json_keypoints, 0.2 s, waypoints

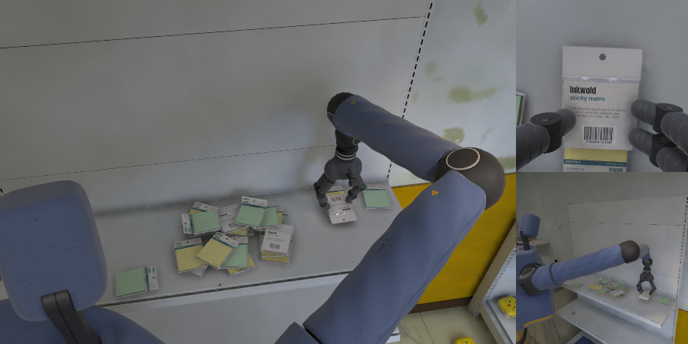R 885 -212 50, 0 0 -100, -50 86 0, 52, tips 0 -37 176, 15 37 178, -15 38 177. Base. Camera -138 -337 1082, 69 27 -67, 35 -94 -1
{"arm": {"points": [885.3, -212.1, 169.9, 903.3, -242.8, 49.7, 867.0, -180.3, 50.0], "thumb": [0.0, -37.2, 176.1], "index": [15.2, 37.3, 177.8], "middle": [-15.2, 37.9, 177.4]}, "base": [0.0, 0.0, 0.000]}

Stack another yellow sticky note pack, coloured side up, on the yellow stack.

{"arm": {"points": [885.3, -212.0, 170.1, 899.9, -236.2, 50.0, 870.8, -186.6, 50.3], "thumb": [0.0, -31.5, 175.2], "index": [15.2, 33.3, 177.3], "middle": [-15.2, 34.2, 176.9]}, "base": [-0.1, 0.2, 0.000]}
